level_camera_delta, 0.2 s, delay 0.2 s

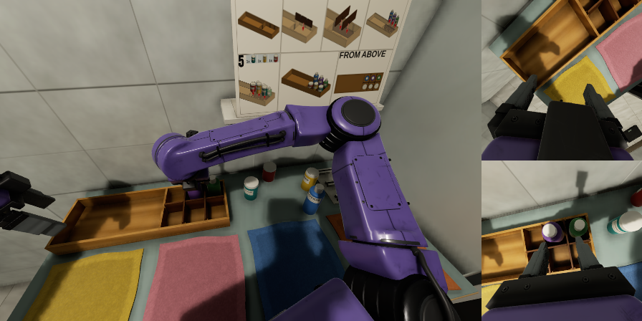R -137 394 344, -8 88 47, 99 0 15, 52. L -435 345 201, 17 97 20, 77 0 -64, 94. Base. Head -25 42. Camera 1358, 0 67 74, 100 0 0

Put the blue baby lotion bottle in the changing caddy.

R575493468492506499503 L500500500500500500500 B500500500
